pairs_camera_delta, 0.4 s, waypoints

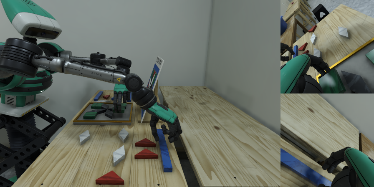R 80 150 606, -1 96 27, 100 1 1, 31, tips 15 24 124, 24 70 125, 6 70 125, -10 40 66, -21 39 60. L -101 63 843, -2 96 28, -1 -28 96, 49, tips 15 -15 124, 24 -79 125, 6 -79 125, -10 -42 56, -22 -42 51. Base. Camera 1155, 0 -96 -27

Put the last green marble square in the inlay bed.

R: position x=+1 y=+3 z=+1 rotation rx=-0.1 ry=+0.4 rz=+0.1 grip=+1 thumb thumb_x=+0 thumb_y=+0 thumb_z=+0 index index_x=+0 index_y=+0 index_z=+0 middle middle_x=+0 middle_y=-1 middle_z=+0 ring ring_x=+0 ring_y=+0 ring_z=+0 little little_x=+0 little_y=+0 little_z=-1 | L: position x=+0 y=+8 z=-1 rotation rx=-0.2 ry=+1.0 rz=-0.3 grip=-15 thumb thumb_x=+2 thumb_y=-14 thumb_z=-2 index index_x=-1 index_y=+7 index_z=-1 middle middle_x=+0 middle_y=+7 middle_z=-1 ring ring_x=+0 ring_y=+1 ring_z=+1 little little_x=+1 little_y=+1 little_z=+1 | base forward=+0 left=+0 turn_left=+0.0
